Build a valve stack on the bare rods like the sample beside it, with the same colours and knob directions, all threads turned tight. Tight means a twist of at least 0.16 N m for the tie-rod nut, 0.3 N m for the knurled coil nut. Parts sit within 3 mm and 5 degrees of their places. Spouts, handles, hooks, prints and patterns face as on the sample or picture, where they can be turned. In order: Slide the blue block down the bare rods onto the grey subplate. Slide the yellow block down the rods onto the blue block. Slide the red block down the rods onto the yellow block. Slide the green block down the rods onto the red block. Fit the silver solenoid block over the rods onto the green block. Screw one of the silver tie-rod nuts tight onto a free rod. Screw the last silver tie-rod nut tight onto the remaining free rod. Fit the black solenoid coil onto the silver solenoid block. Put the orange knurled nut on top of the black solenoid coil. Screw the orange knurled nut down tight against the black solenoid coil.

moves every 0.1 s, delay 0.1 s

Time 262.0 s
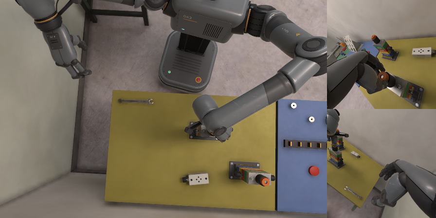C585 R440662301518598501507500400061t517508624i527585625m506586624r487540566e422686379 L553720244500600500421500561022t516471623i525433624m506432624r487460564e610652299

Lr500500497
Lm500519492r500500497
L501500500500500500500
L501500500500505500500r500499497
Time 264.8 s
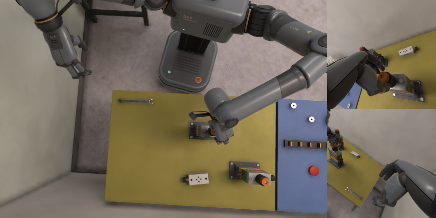C585 R440662301517598501507500400061t517508624i527585625m506586624r487540566e422686379 L554721244501600500452500588037t518480623i526427625m506426624r487459564e621653302

hold
hold
L500494500t500504500i500496500m500496500
L501487501t500509500i501490500m500490500
L502478504t500511500i501489500m500489500
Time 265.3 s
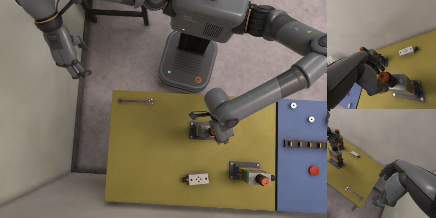C585 R440662300518598501507500400061t517508624i527585625m506586624r487540566e422686378 L554720244501600500452500588037t517480623i526426625m506426625r487460566e621653303

L503472509m500492500
L507469517
L510469524t500502500
L512471528e516494519
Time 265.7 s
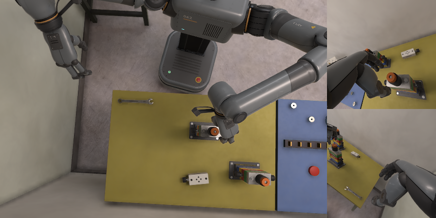C585 R440662300518598501507500400061t517508624i527585625m506586624r487540566e422686378 L556708248500600500452500588058t517490623i527416625m506415625r487460566e624651307

L513474528
L511477525
L509481521
L506488515
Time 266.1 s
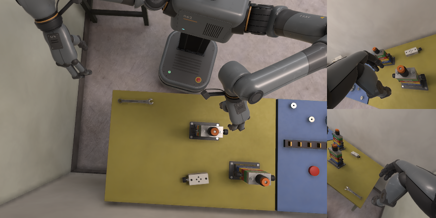C585 R440662301518598501507500400061t517508624i527585625m506586624r487540566e422686378 L561697260500600500452500588060t517491623i527416625m506415625r487460566e632650314

L504493509
L502497504
hold
hold
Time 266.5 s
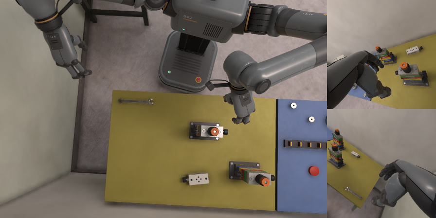C585 R440662301518598501507500400061t517508624i527585625m506586624r487540566e422686378 L563693265500600500452500588060t517491623i527416625m506415625r487460566e634650317

L500500500
hold
hold
hold
